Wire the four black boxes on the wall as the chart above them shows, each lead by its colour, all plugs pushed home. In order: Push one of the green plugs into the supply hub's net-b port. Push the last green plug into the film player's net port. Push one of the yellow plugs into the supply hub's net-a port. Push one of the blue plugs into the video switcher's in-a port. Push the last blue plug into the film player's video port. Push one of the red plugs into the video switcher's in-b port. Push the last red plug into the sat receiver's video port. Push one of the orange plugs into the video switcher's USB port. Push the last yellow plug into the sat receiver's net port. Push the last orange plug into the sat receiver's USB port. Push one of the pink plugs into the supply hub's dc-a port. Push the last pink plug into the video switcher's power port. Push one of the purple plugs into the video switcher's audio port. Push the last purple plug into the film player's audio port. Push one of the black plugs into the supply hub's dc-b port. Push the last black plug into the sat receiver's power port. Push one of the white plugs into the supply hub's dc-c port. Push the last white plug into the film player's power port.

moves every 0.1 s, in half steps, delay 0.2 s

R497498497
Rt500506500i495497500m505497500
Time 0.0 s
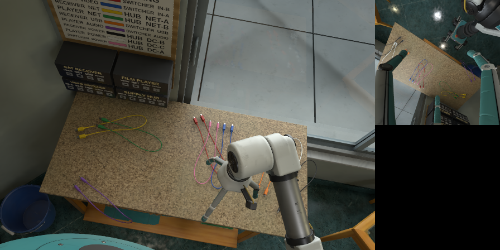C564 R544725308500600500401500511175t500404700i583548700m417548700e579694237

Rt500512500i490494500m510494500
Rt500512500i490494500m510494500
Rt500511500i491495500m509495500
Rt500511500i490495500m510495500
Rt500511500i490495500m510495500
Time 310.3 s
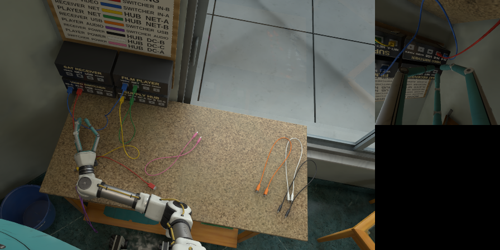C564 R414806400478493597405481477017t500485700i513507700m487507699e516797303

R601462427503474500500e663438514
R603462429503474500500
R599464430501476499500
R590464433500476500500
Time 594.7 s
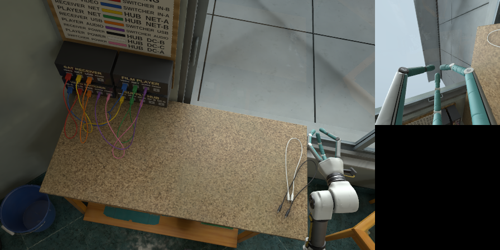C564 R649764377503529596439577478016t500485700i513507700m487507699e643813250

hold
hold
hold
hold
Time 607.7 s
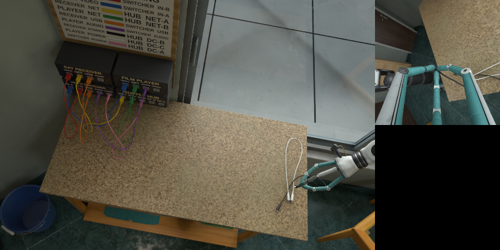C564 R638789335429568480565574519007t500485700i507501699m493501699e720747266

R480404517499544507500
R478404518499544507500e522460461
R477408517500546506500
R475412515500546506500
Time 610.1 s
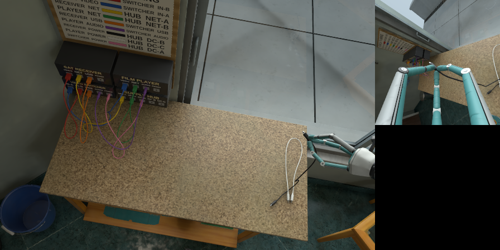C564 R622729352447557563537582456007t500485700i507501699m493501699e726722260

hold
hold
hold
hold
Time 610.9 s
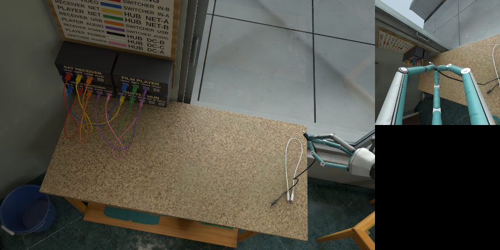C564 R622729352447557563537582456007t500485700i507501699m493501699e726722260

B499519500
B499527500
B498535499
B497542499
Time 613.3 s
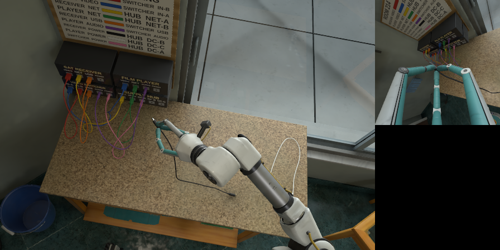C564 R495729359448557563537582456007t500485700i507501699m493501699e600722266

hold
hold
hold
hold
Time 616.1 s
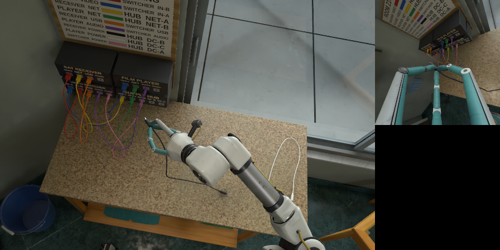C564 R491729360448557563537582456007t500485700i507501699m493501699e594722267

hold
hold
hold
hold
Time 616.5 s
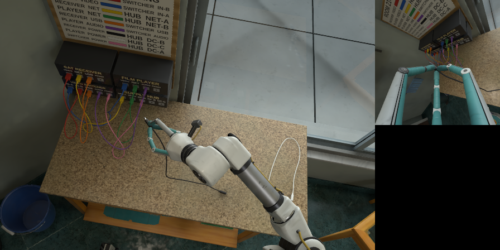C564 R491729360448557563537582456007t500485700i507501699m493501699e594722267

hold
hold
hold
hold
hold
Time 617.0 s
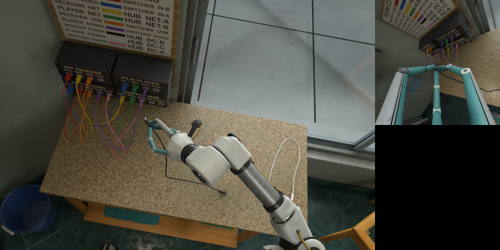C564 R491729360448557563537582456007t500485700i507501699m493501699e594722267

hold
hold
hold
hold
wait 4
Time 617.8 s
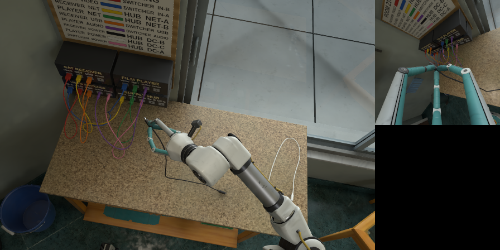C564 R491729360448557563537582456007t500485700i507501699m493501699e594722267

hold
hold
hold
hold
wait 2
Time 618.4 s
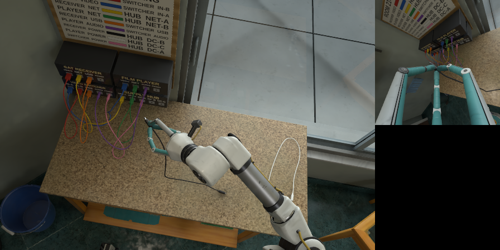C564 R491729360448557563537582456007t500485700i507501699m493501699e594722267

hold
hold
hold
hold
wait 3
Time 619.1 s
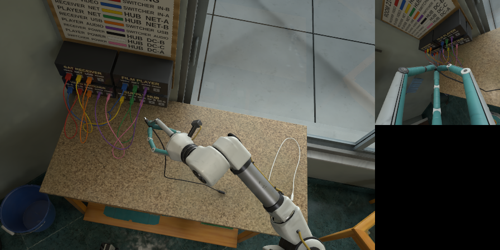C564 R491729360448557563537582456007t500485700i507501699m493501699e594722267

hold
hold
hold
hold
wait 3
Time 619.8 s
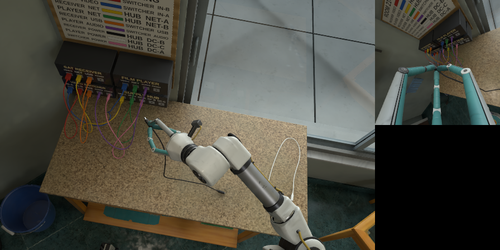C564 R491729360448557563537582456007t500485700i507501699m493501699e594722267

hold
hold
hold
hold
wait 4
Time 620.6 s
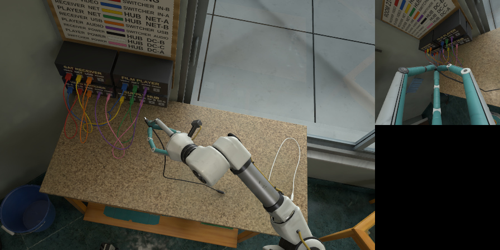C564 R491729360448557563537582456007t500485700i507501699m493501699e594722267

hold
hold
hold
hold
hold
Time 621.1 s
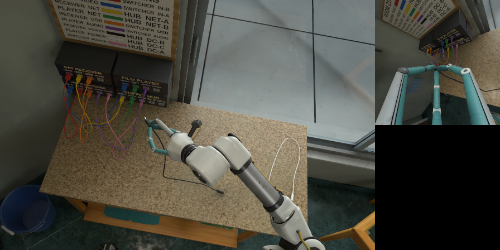C564 R491729360448557563537582456007t500485700i507501699m493501699e594722267

hold
hold
hold
hold
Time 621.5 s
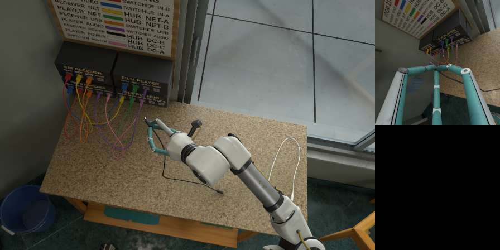C564 R491729360448557563537582456007t500485700i507501699m493501699e594722267

hold
hold
hold
hold
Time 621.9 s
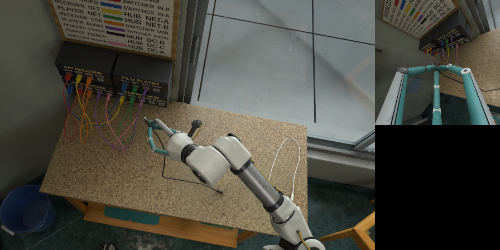C564 R491729360448557563537582456007t500485700i507501699m493501699e594722267

hold
hold
hold
hold
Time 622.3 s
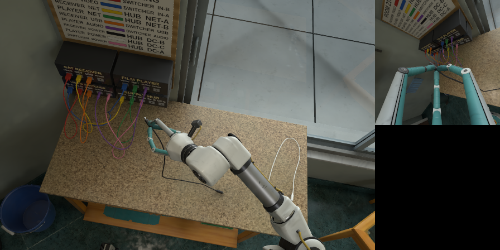C564 R491729360448557563537582456007t500485700i507501699m493501699e594722267

hold
hold
hold
hold
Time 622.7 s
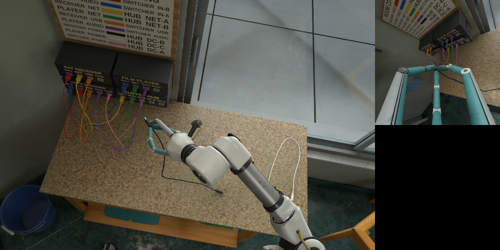C564 R491729360448557563537582456007t500485700i507501699m493501699e594722267

hold
hold
hold
hold
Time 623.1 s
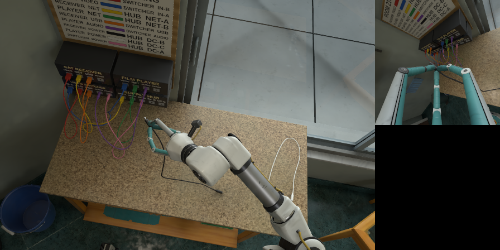C564 R491729360448557563537582456007t500485700i507501699m493501699e594722267

hold
hold
hold
hold
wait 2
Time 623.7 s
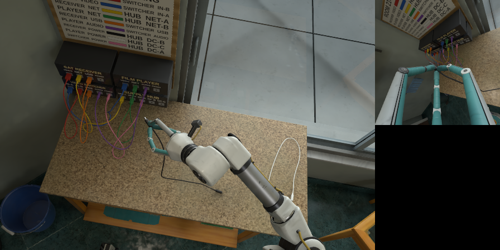C564 R491729360448557563537582456007t500485700i507501699m493501699e594722267

hold
hold
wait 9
R494506503497498506500
R493518510495496512500
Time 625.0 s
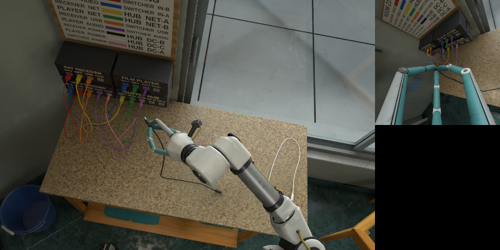C564 R491729360448557563537582456007t500485700i507501699m493501699e594722267

R492536520491494524500
R491548527489494533500
R490556532488496540500
R489560533489498542500
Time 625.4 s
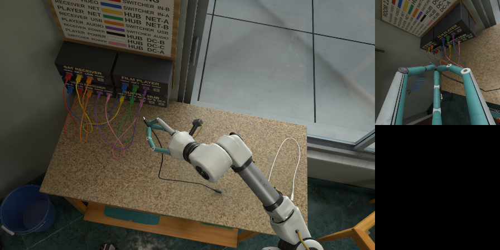C564 R489733362441554559530583454007t500485700i507501699m493501699e594724266

R487564532488500543500
R487566529489502544500
R488568525489506544500
R491570519488512543500
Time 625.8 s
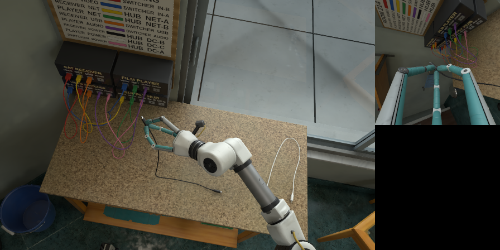C564 R487743368428543554510584447007t500485700i507501699m493501699e594734263

R491572513488516540500
R491574510486520539500
R489578509486524536500
R489578509485526535500
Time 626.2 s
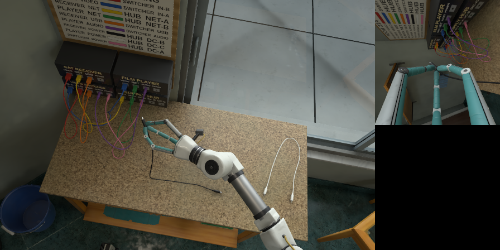C564 R485755371422527557485579440007t500485700i507501699m493501699e593745259

R488578508483528531500
R486580509480530528500
R485582511477532522500
R482582511475532518500
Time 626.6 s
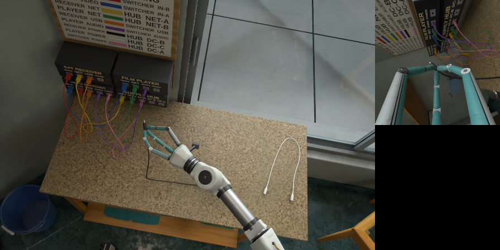C564 R484769374427518566460567437007t500485700i507501699m493501699e590757255

R482582511474530511500e508456545
R486582512471528506500e505450556
R489584515467526500500e499454564
R490590517464524495500e491460570
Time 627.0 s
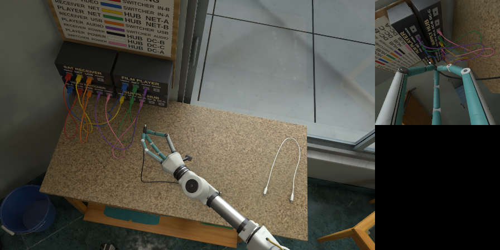C564 R483784377438522575442552437007t500485700i507501699m493501699e589756259

R490584526464518492500
R490572537470514492500
R494552551480508492500
R494534563488504495500
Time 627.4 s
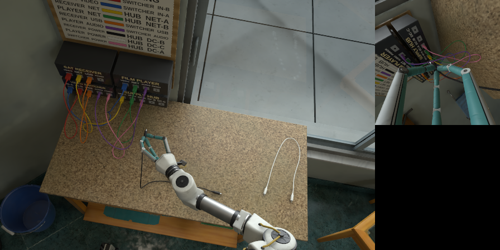C564 R482800381449539577435540436007t500485700i507502699m493501699e588749271

R496518561494502497500
R497508551
R496502531
hold
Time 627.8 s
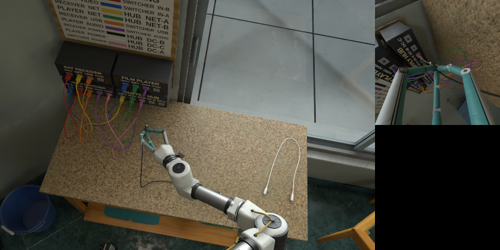C564 R481808391452545575434537435007t500485700i507502699m493501699e583748282

hold
hold
R499498499
hold
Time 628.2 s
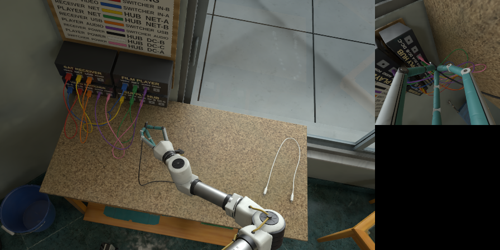C564 R481808394452546575434537435007t500485700i507502699m493501699e581748284

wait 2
R499496504
R501496511
R504496522499502499500
R507496531
R507494536
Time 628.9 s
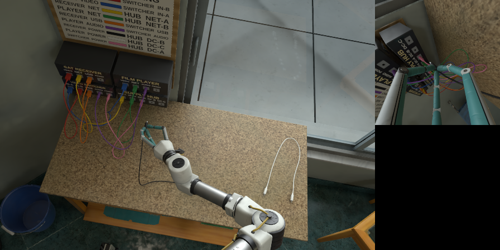C564 R481808395452546575434537435007t500485700i507502699m493501699e581748285

R509496541
R508494542497500500500
R510496542497502500500
R510494542
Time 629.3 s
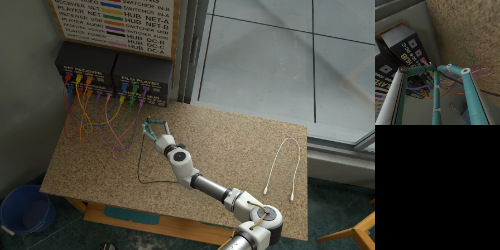C564 R483808402453546575433537435007t500485700i507502699m493501699e579746288

R510496542
R510494542500502500500
R509494538
R506494529497502500500
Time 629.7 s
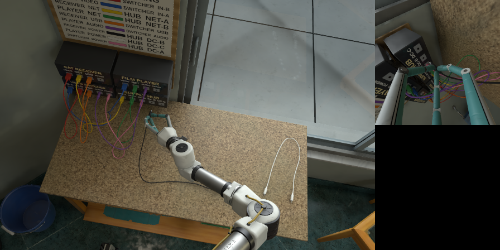C564 R485807409453547575433536435007t500485700i507502699m493501699e576745292

R502496521
R501496511
hold
hold
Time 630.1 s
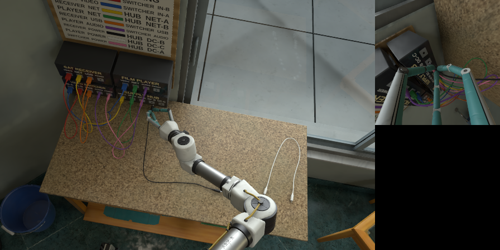C564 R487807416454548574432535435007t500485700i507501699m493501699e574743295

hold
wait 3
R497498500503500500500
R496500502507498498500
R492502503508498500500
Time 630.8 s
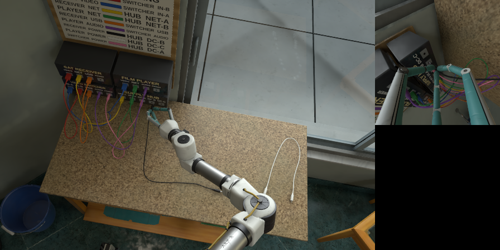C564 R487807416454548574432535435007t500485700i507502699m493501699e574743296

R490502505508498500500
R490500505507498498500
R493500505
R493500505503500500500
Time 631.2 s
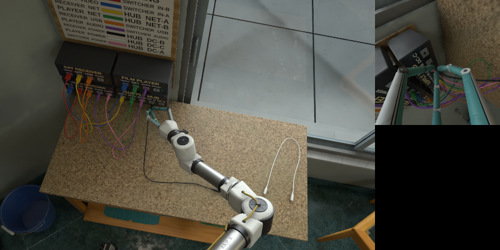C564 R486808417453545576433538436007t500485700i507502699m493501699e573748295

R493500505
R494498503
R496496504
R499496504
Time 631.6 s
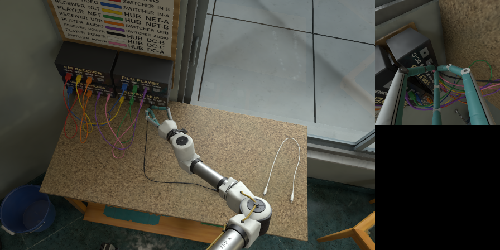C564 R485808418453544576433539437005t500485700i505502698m494502699e572750295

hold
Ri489497496
hold
hold
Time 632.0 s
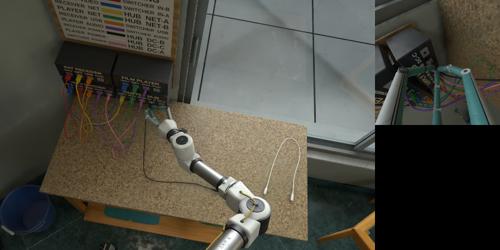C564 R485808419453544576433539436006t500485700i506503698m494502699e572750295

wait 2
R499498501503502500500
R497498500507508498500
R496500499511516497500
R493500499517524496500
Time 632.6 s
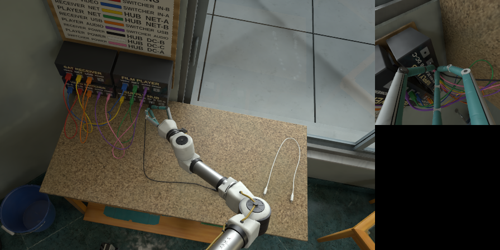C564 R485808419453543577433539437006t500485700i506503699m494503699e572751295

R493500499521532495500
R493502499525536496500
R493500499527538494500
R494500500527536494500
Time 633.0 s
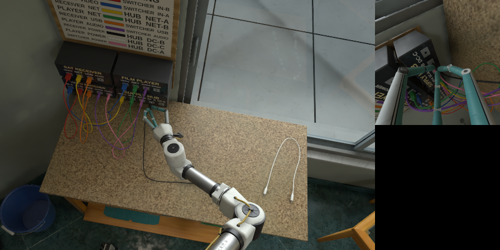C564 R484808419466537587426546451007t500485700i506504699m494504699e569759293

R496498502525532496500e452558499
R497498503520526496500
R499498504514518497500
R500496506508512500500
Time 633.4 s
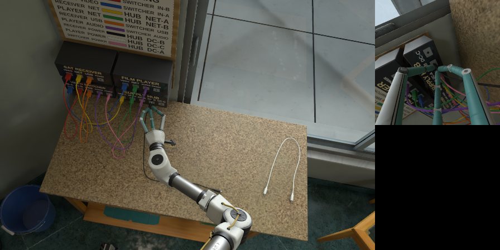C564 R484808419484524596420554474007t500485700i507504699m494505699e561772291

R503496506
hold
hold
hold
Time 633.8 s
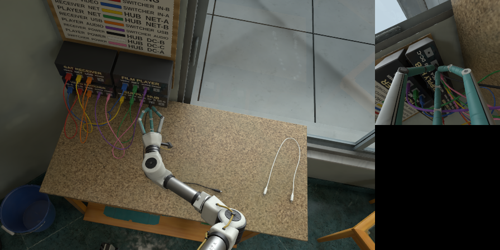C564 R484808419490520598419555481007t500485700i507504699m494505699e558776291

R505494507
R506494508
R509492508501502499500
R510492509
R512490511
R509492511
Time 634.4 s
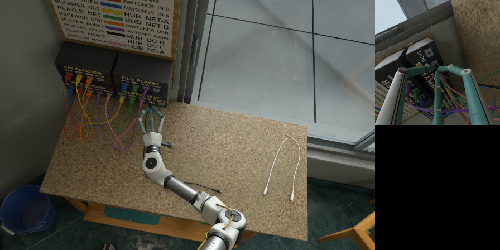C564 R485808419490520598419555481007t500485700i507504699m494505699e558776291

hold
R506494511
hold
hold
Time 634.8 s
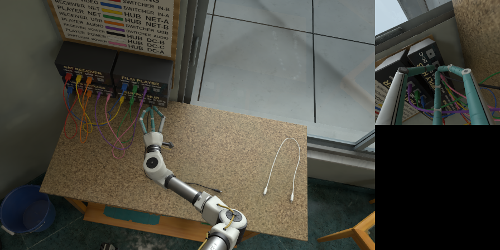C564 R486807419490520598419555481007t500485700i507504699m494504699e558775291

hold
R505494513
R506494514
R506494517
R507494520
R508494521
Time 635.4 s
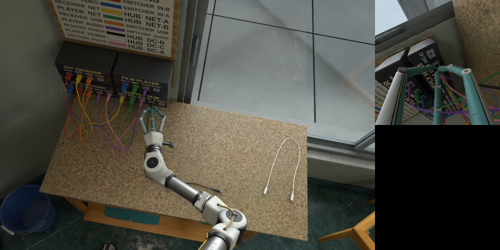C564 R486807419490520598419555481008t500485700i507504699m494505699e558775291

R505496518
R506494517
hold
hold
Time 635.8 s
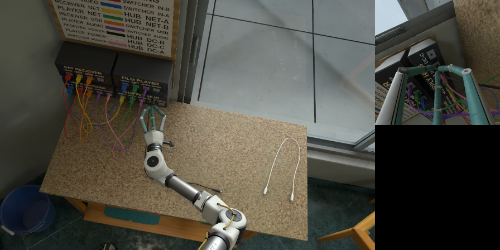C564 R486807420490520598419555481008t500485700i507504699m494505699e558775291

R505494515i494497498m506497498
R505494513i500500501m500500501
R505494507t500499500i501500500m499500500
R503494500t500498500i501500500m498500500
R502494489t500499500i502499500
R502490474t500501500i501499500
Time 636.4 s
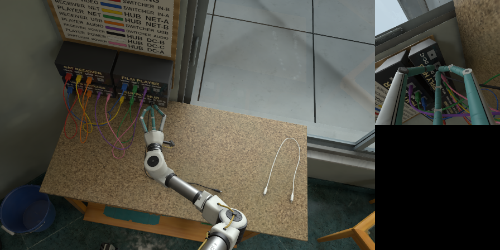C564 R486807420491520598419555481010t500485700i508506699m494506699e558775291

R501484452i503501501m496502501
R503476435i503502501
R506472419500502500500i503502501m496501501
R507468409e546488455
